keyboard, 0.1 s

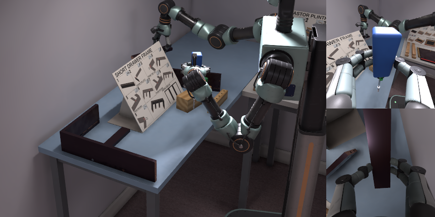R -7 1100 2485, -12 99 2, -65 -9 76, 35, tips 0 -25 144, 12 27 146, -12 27 146. L 138 945 1948, 8 22 97, 100 0 -8, 35, tips 0 29 146, 12 -23 144, -12 -23 144. Base. Camera 1270, 0 51 86, 100 0 0

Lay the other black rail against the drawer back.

R> a9 r21 s4 i1 q4 j1 x15 L> x15
